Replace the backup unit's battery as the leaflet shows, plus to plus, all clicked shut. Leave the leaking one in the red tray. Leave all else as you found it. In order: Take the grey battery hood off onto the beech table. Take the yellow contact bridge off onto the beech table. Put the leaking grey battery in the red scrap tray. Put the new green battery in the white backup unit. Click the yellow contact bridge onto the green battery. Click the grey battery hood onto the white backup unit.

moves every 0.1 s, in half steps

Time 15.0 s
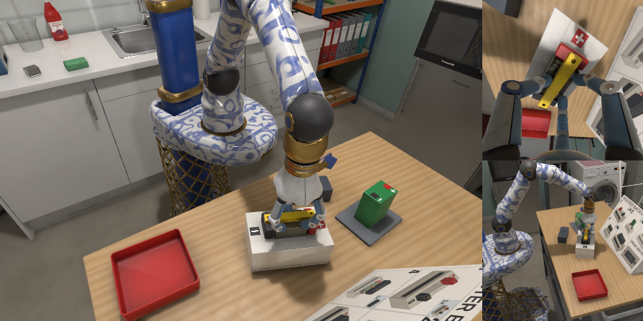C541 R524628346500600501513501401040t500472647i525514646m476514646e502530415

hold
Rt500496501
hold
hold
R499498506498502500500t500497501
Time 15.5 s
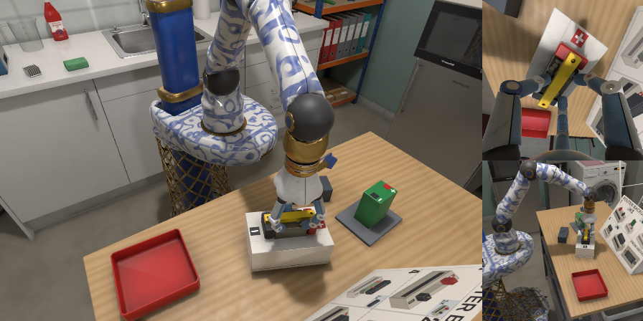C541 R524628346500600501513501401043t500470647i525514646m475514647e502530415

R499498508498504500500
R499504506
R498506502t500502499
R500506502t500503499
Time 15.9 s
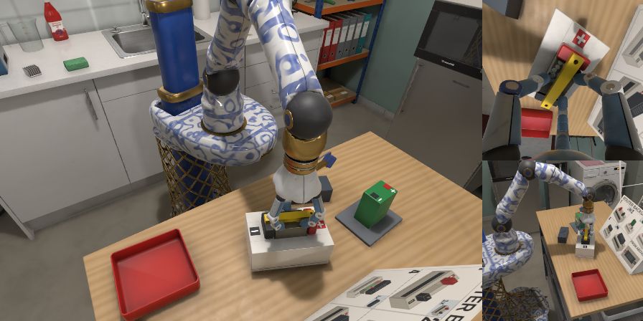C541 R524628347500600500511500401044t500468648i525514646m475515646e502529417

Rt500503499
Rt500503499
R500504500
Rt500504499i497498500m503498500
R500502502t500503500i492496500m508495500
R500502504502500500500t500499500i490494500m510494500
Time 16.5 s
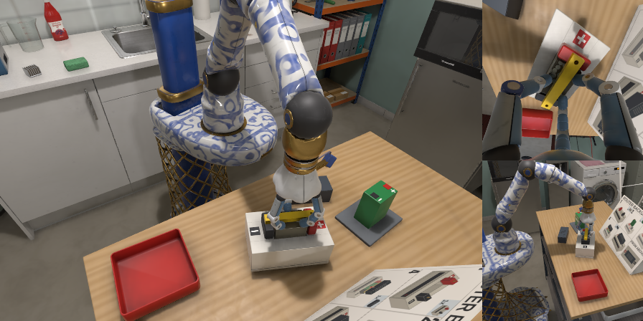C541 R524628347499600500511500401035t500472647i521512646m479513647e502529417

R500504502504500500500t500499500i490494500m510494500
R500504500506500499500t500508498i493495497m508495497
R500506502508500499500t500521492i481489487m519489487
R500506502506500501500t500529485i471483476m529483476
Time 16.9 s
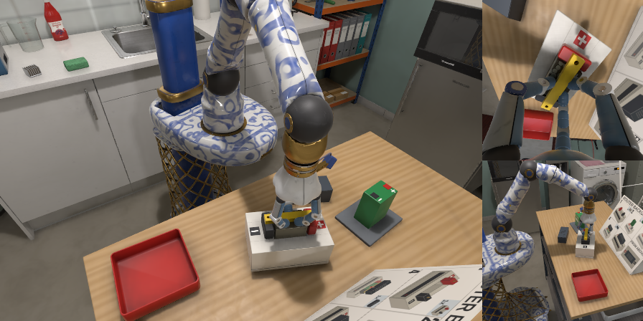C541 R524628347500600504511504401016t500480644i510509643m490509643e502530415

R500504502506500501500t500524487i473483478m526483478
R500502500506500499500t500524486i480482483m520482483
R500502500506500499500i483482485m517482485
R500504502504500502500t500525486i483481485m517481485
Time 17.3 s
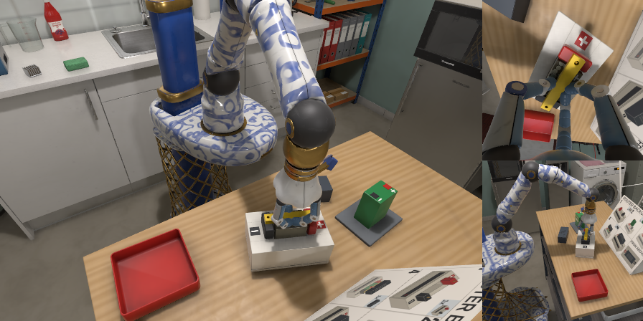C541 R524629347499600508511508401011t500481644i506509641m494509641e503532413

R500504502504500502500m516481485
R500506502506500501500t500524487i480483483m520483483
R500506502506500499500
R500506502506500499500
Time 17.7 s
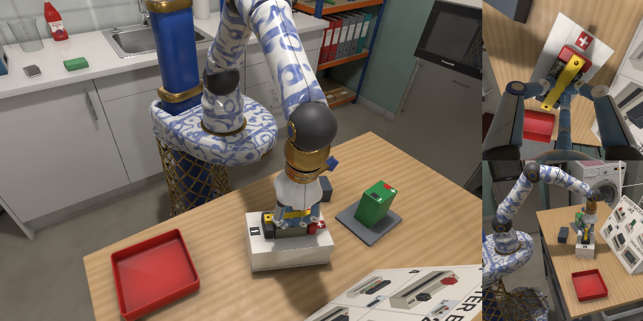C541 R524629347499599510511510401011t500480644i506509641m494509641e503533412

hold
hold
R500500502
R500492502
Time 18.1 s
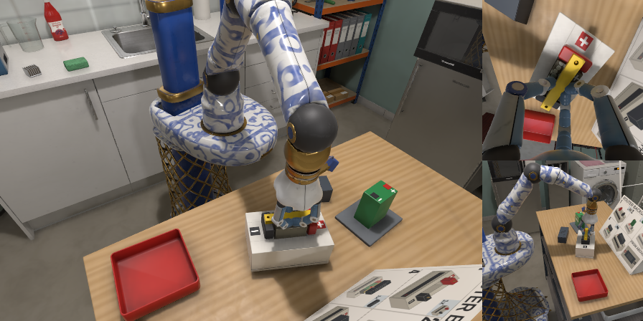C541 R524629347499599511511511401011t500480644i505509641m495509641e503533411

R500480504
R499468506i480483482m520483482
R492462519500500500500i480483481
R484460536498500500500
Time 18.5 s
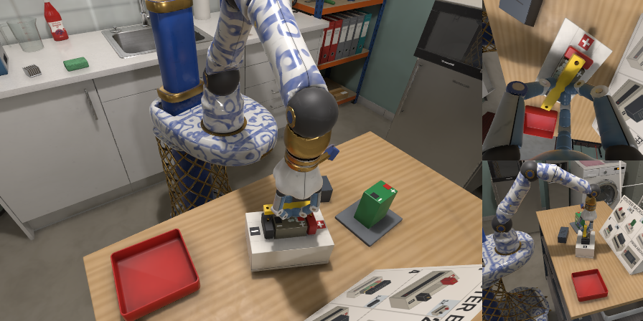C541 R523622350499599511511511401011t500481644i505509641m495509641e502531414

R473472563496500500500
R465490582496500500500
R460502591496500500500
R460512591496500500500
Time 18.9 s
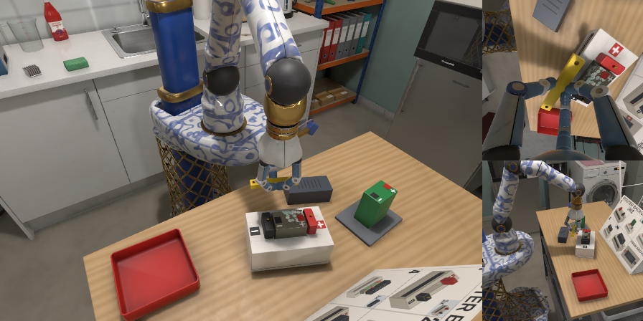C541 R516620365499600508512508401011t500481644i505509641m495509641e496522430

R465532582496500500500
R470556570498500500500
R481580544
R490592521500500500500
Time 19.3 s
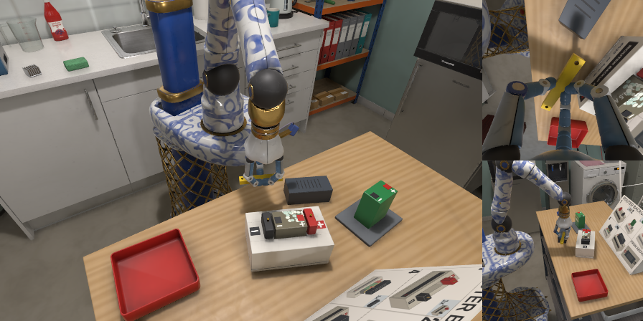C541 R510634380499600505512505401011t500481644i505509641m495509641e492519438

R497598506
R498596502
R500580500
R500560498
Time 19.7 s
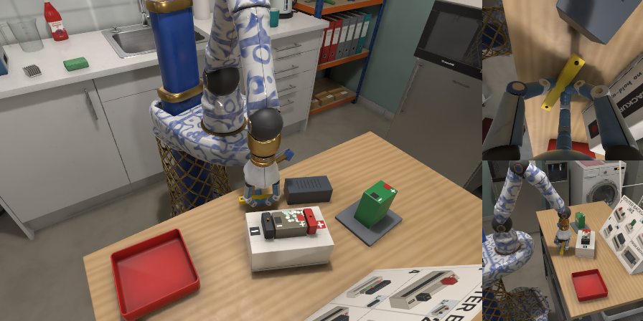C541 R510651381499600505512506401011t500481644i505509641m495509641e498524425

R500540498
R500524500
R500512500
hold
